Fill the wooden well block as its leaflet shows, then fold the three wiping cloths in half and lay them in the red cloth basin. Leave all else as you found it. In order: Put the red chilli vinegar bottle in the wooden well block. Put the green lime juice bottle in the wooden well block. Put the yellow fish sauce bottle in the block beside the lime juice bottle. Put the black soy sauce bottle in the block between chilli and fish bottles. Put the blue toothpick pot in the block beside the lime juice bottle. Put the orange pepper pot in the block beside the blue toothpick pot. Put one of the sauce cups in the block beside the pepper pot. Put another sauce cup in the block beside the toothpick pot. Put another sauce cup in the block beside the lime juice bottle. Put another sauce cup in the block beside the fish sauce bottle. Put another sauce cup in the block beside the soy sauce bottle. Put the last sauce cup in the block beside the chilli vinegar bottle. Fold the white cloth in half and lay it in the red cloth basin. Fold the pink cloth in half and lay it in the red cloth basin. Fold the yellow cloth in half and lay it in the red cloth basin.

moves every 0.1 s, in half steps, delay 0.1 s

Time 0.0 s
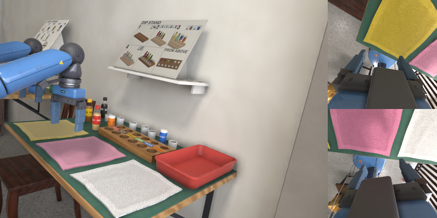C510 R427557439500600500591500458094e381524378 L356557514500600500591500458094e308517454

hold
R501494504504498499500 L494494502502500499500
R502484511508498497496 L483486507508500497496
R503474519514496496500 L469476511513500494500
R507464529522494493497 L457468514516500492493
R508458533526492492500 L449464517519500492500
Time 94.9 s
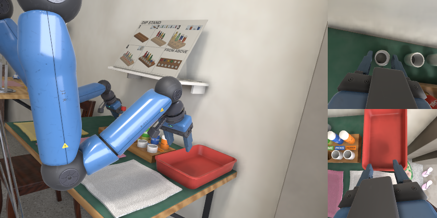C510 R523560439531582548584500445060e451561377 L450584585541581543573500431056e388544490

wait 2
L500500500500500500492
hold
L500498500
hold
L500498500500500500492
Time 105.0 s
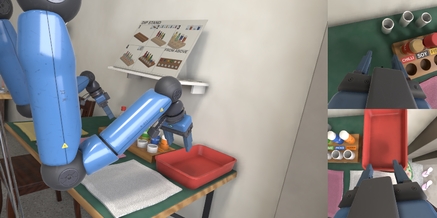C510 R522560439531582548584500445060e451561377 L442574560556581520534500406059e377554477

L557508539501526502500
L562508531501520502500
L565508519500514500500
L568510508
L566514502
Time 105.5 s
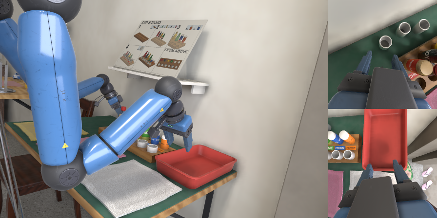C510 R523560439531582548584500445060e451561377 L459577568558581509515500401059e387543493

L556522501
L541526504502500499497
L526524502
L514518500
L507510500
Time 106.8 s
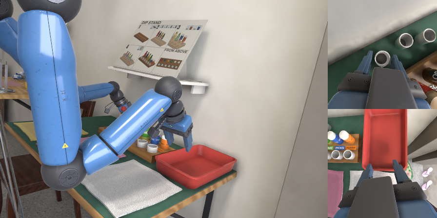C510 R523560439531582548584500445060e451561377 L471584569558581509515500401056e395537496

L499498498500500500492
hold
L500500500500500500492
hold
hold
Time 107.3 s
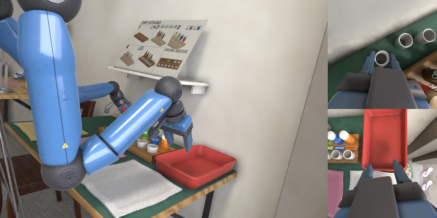C510 R523560439531582548584500445060e451561377 L471584569558581509515500401042e395538496

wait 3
L491488501
L481476501
L464470500
L447470497
L438472493
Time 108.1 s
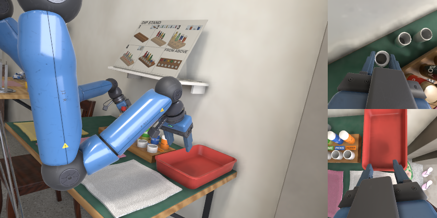C510 R523560439531582548584500445060e451561377 L467579569558581509515501401042e392539495

L437474489498496501500
L441480479498488501500
L445484467500482500500
L449488459500478500500
L450488457500474500500
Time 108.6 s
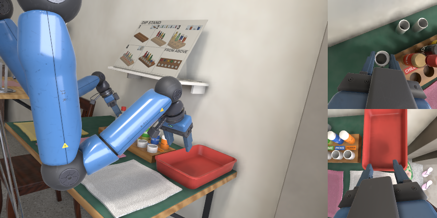C510 R523560439531582548584500445060e451561377 L450573564557581514523500403042e383548487

L453490454500474500500
L459490453498476501500
L476492446498478501500
L493494440500478500500
L502494434500478500500
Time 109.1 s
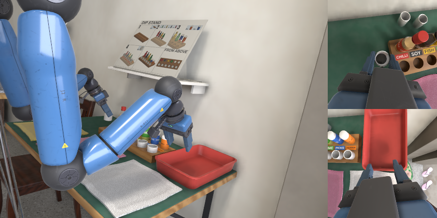C510 R522560439531582548584500445060e451561377 L439570551552581527546500411042e376556471

L503494433500480500500
L514496438500484500500
L526498445500488500500
L538500448499492498500
L546500450499494498500
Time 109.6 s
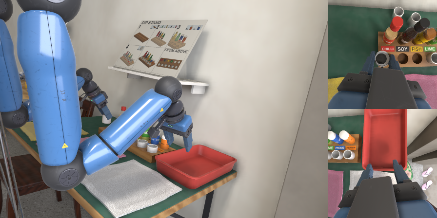C510 R522560439531582548584500445060e451561377 L442569534546581536561501420042e372560457

L550498452500496500500
L551500454500496500500
L551500454500496500500
L550498452500496500500
L548500453500496500500
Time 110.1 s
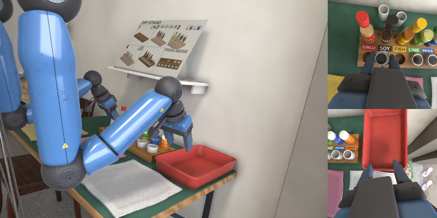C510 R523560439531582548584500445060e451561377 L456569520544581538565500424042e375560454

L548504456
L542510465502498499500
L531516475
L517518486
L507516496
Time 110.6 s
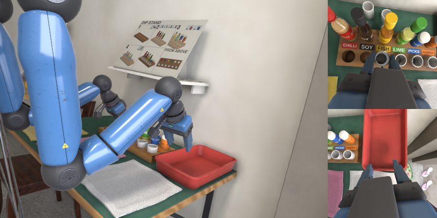C510 R523560439531582548584500445060e451561377 L467572510543581540567501426042e379560452

L500510500
hold
L499500498
hold
hold
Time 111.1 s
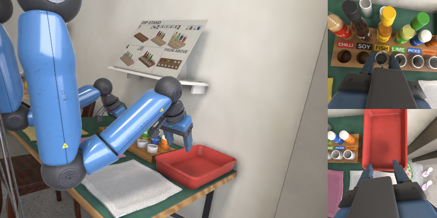C510 R523560439531582548584500445060e451561377 L468574509544581540567501426042e378560452

hold
L500500500
L500502500
L500504500
L500504500
L500504500
L499506498
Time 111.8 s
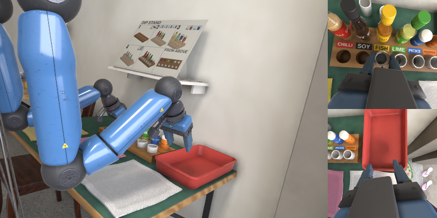C510 R523560439531582548584500445060e451561377 L468575509544581540567501426042e378560452

L499506498
L500506500
hold
L498502501
hold
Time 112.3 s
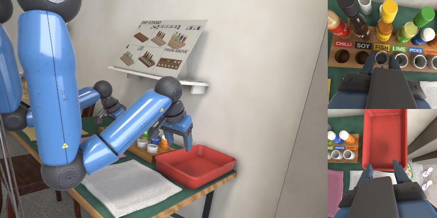C510 R523560439531582548584500445060e451561377 L468576509544581540567501426042e377560452

hold
hold
L500502500
L500506500
L499508498
L499508498
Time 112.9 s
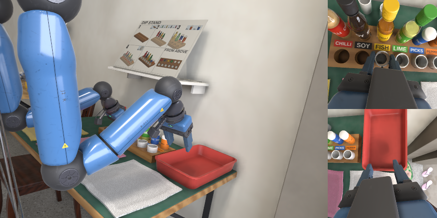C510 R523560439531582548584500445060e451561377 L468578509544581540567501426042e377560451

L500508500
L500508500
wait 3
L500500500500500500510
hold
hold
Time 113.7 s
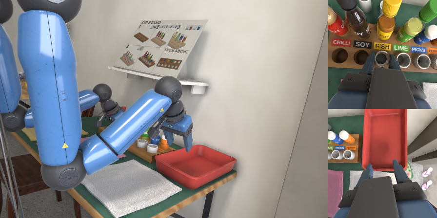C510 R523560439531582548584500445060e451561377 L468580509544581540567501426042e376560451

L500498500
hold
hold
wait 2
L493486493
L484472487
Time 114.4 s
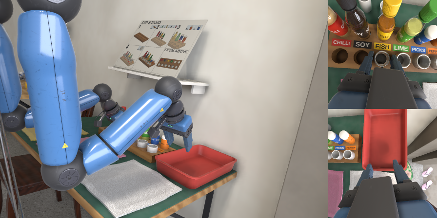C510 R523560439531582548584500445060e451561377 L468579509544581540567501426052e376560451

L477462487
L467460493
L461472517498502501500
L457488540498504501503
L456498553500506500500
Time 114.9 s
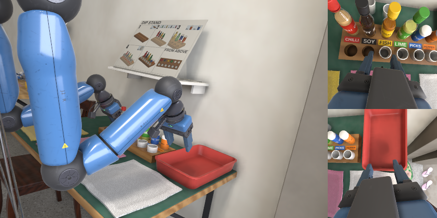C510 R523560439531582548584500445060e451561377 L461571508544581539566501425052e374561450

L455502559500506500500
L455500559500506500500
L456500556500504500505
L457500558500506500500
L461502560500508500500
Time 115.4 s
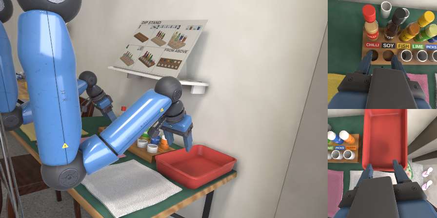C510 R523560439531582548584500445060e451561377 L448571524546581536562500422057e371561453

L470504563500512500500
L478504568500516500500
L483504569500518500500
L483506569500520500500
L485508568500520500500
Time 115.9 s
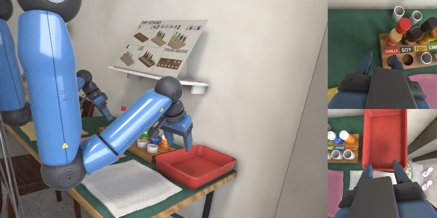C510 R523560439531582548584500445060e451561377 L440572542551581530551499414057e373559463

L491506566501520502500
L509508561501522502500
L527510554500524500500
L542512549500524500500
L550512546500524500500
